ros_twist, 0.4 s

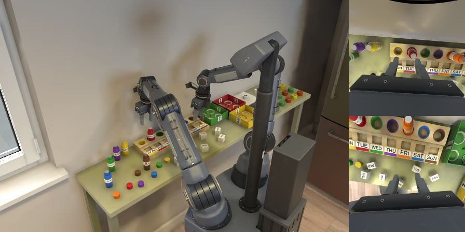R 423 -222 162, 16 2 -99, 12 -99 0, 42. L 595 -23 160, 16 -2 -99, -15 -99 0, 42. Camera -459 908 1053, 58 -62 -53, -74 -67 -2

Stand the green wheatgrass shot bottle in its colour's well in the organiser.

right_twist: {linear: {x: -0.001, y: 0.001, z: 0.000}, angular: {x: 0.00, y: 0.00, z: 0.00}}
right_gripper: {position: 0.042}
left_twist: {linear: {x: -0.003, y: 0.209, z: -0.007}, angular: {x: 0.00, y: 0.00, z: 0.00}}
left_gripper: {position: 0.049}
